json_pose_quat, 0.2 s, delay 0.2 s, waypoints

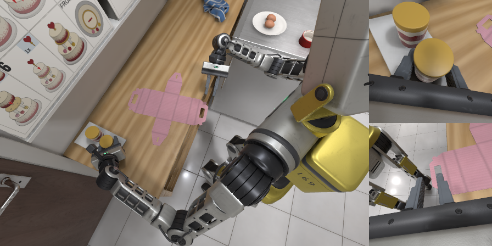R 350 -18 85, -46 68 -57, 83 56 0, 23. L 489 440 32, 78 -25 -57, -31 -95 0, 50. Base. Camera 120 349 752, 28 -26 -93, -68 -73 0
{"right": {"position": [0.350, -0.018, 0.085], "rotation": [0.409, -0.415, -0.784, -0.215], "gripper": 0.023}, "left": {"position": [0.489, 0.440, 0.032], "rotation": [0.070, 0.876, -0.140, 0.457], "gripper": 0.050}, "base": [0.000, 0.000, 0.000]}

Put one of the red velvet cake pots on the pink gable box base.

{"left": {"position": [0.488, 0.440, 0.035], "rotation": [0.073, 0.876, -0.138, 0.456], "gripper": 0.047}}
